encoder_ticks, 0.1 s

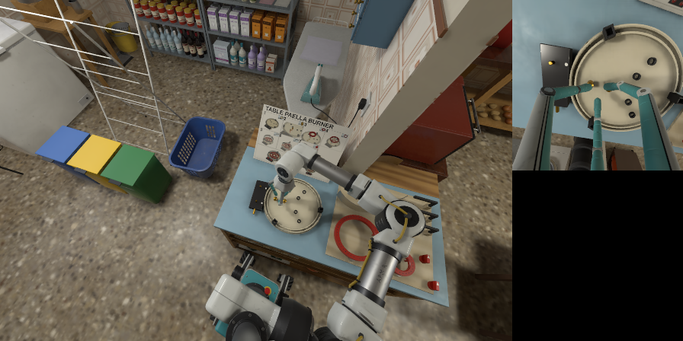R joints 101 13 -98 91 -84 83 -4, 469 96 884, -1 0 -100, -14 -99 0, 27, tips 0 -20 199, 18 10 200, -17 10 199. Torso joints 292. Base. Camera 108 27 1799, 42 23 -88, 47 -88 0
3193,2193,932,3085,1094,2994,2001,27,0,-20,199,18,10,200,-17,10,199,292,0,0,2048

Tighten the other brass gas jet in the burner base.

3185,2203,946,3092,1081,3006,1615,27,0,-20,199,18,10,200,-17,10,199,292,0,0,2048
